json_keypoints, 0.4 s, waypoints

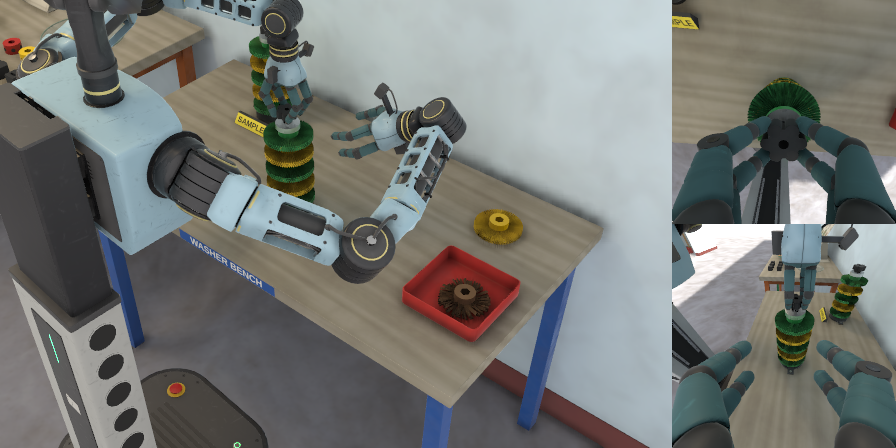R 469 -192 300, -14 87 -47, 99 16 0, 67, tips 19 -41 131, 19 42 131, -19 42 131, -19 -42 131. L 468 2 267, 0 0 -100, 14 -99 0, 23, tips 19 19 130, 19 -20 130, -19 -20 130, -19 20 130. Base. Camera -528 -1114 1244, 54 53 -66, 69 -72 0
{"right": {"points": [485.6, -297.0, 356.4, 426.2, -199.1, 300.0, 512.1, -185.6, 300.2], "thumb": [18.6, -41.4, 131.4], "index": [18.6, 41.8, 131.1], "middle": [-18.6, 41.7, 131.0], "ring": [-18.6, -41.9, 130.9]}, "left": {"points": [469.0, 1.6, 386.8, 471.4, -19.9, 266.8, 465.5, 22.9, 266.8], "thumb": [19.1, 19.1, 130.0], "index": [18.6, -20.3, 130.5], "middle": [-18.6, -19.6, 130.3], "ring": [-18.6, 19.6, 130.3]}, "base": [0.0, 0.0, 0.000]}

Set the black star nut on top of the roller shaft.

{"right": {"points": [485.7, -297.0, 356.3, 426.1, -199.1, 299.9, 512.5, -185.5, 300.2], "thumb": [18.6, -41.6, 131.4], "index": [18.6, 42.1, 131.1], "middle": [-18.6, 42.2, 131.0], "ring": [-18.6, -41.7, 130.9]}, "left": {"points": [468.8, 2.2, 383.6, 470.3, -11.8, 263.6, 466.5, 15.9, 263.6], "thumb": [18.8, -7.9, 117.0], "index": [18.6, 21.9, 102.3], "middle": [-18.6, 21.5, 104.2], "ring": [-18.6, -21.4, 103.3]}, "base": [-0.1, -0.2, 0.000]}
